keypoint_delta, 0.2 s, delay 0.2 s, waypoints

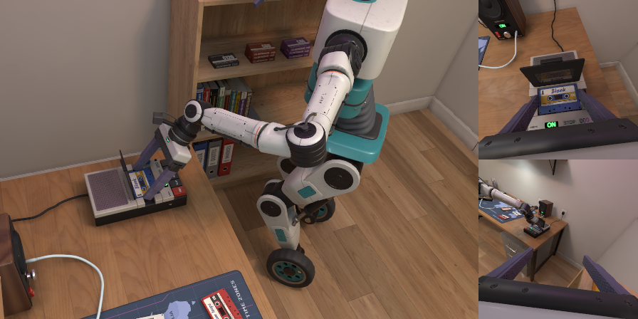R 92 648 1402, -61 48 -63, -76 -11 64, 128. L -137 955 838, -52 82 -23, -40 0 92, 99. Camera 1014, 10 70 70, 99 -13 0

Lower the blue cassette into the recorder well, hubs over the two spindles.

L501501499497500510501500494
